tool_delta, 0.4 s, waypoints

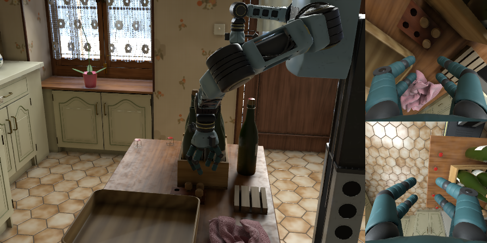R 241 331 1715, 0 100 0, -7 0 -100, 33, tips 19 -25 131, 19 25 131, -19 25 131, -19 -25 131. L 79 578 1156, 0 100 0, 85 0 53, 38, tips 18 27 131, 19 -27 131, -19 -27 131, -19 27 131. Base. Camera 724, 0 34 94, 100 -1 0

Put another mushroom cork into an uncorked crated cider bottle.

R500500500500500500499t500499500i500500500m500501500r500500500 L509491570500500561499t500500500i500500500m500500500r500500500
